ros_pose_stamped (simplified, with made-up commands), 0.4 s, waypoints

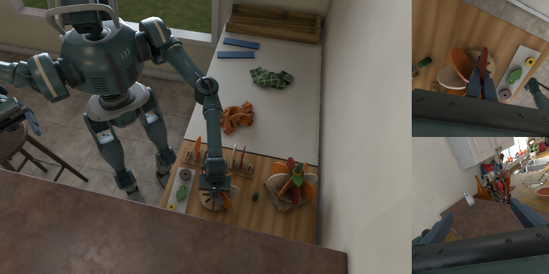R 399 -333 1367, 99 7 -9, 6 -99 -15, 110. L 625 130 953, 0 -1 -100, -60 -80 0, 5. Base. Camera 1001 -129 1967, -50 30 -81, 52 85 0
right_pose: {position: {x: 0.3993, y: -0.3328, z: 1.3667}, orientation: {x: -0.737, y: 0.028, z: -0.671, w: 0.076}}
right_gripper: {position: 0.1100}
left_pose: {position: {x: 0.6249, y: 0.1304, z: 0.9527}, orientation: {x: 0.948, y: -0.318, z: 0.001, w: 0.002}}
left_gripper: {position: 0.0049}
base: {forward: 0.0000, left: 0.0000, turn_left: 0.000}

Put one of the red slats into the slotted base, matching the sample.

right_pose: {position: {x: 0.3992, y: -0.3326, z: 1.3668}, orientation: {x: -0.737, y: 0.028, z: -0.671, w: 0.076}}
left_pose: {position: {x: 0.6258, y: 0.1299, z: 0.9264}, orientation: {x: 0.948, y: -0.318, z: 0.001, w: 0.002}}
left_gripper: {position: 0.0000}
base: {forward: -0.0001, left: 0.0000, turn_left: 0.000}
